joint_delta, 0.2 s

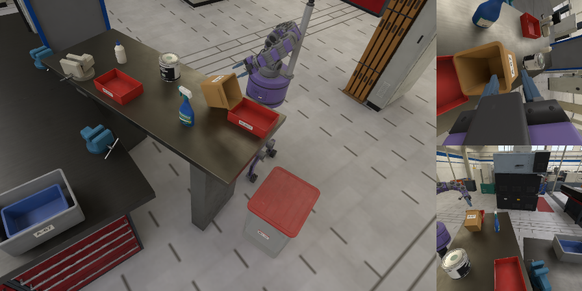R joints 8 6 -24 15 -6 27 8, 578 14 569, 35 -71 -61, -2 -66 75, 50. Torso joints 291. Base. Camera 1804 703 1528, -55 -34 -76, -59 80 6

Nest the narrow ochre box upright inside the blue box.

R495501494511508485514500 B500500500
